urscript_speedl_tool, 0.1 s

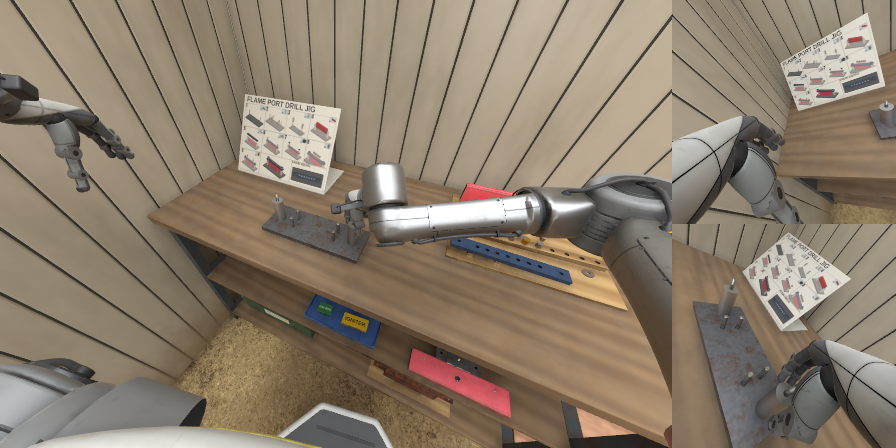R 50 434 438, -1 100 1, -17 -1 99, 47, tips 13 19 134, 26 81 136, 7 82 135, -11 45 66. L -458 230 400, 0 100 0, 12 0 -99, 104, tips 9 10 133, 25 -112 135, 6 -113 135, -11 -113 131. Base. Camera 514, 0 69 72, 100 0 0

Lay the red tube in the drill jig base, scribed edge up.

speedl(in_tool([0.001, 0.001, -0.112, 0.00, 0.00, 0.00]), a=5) # right
rq_move(140) # right
set_thumb([0.000, 0.000, 0.000]) # right
set_index([0.000, 0.000, 0.000]) # right
set_middle([0.000, 0.000, 0.000]) # right
set_ring([0.000, 0.000, 0.000]) # right
speedl(in_tool([0.000, 0.000, 0.000, 0.00, 0.00, 0.00]), a=5) # left
rq_move(0) # left
set_thumb([0.000, 0.000, 0.000]) # left
set_index([0.000, 0.000, 0.000]) # left
set_middle([0.000, 0.000, 0.000]) # left
set_ring([0.000, 0.000, 0.000]) # left
set_base([0.000, 0.000, 0.00])
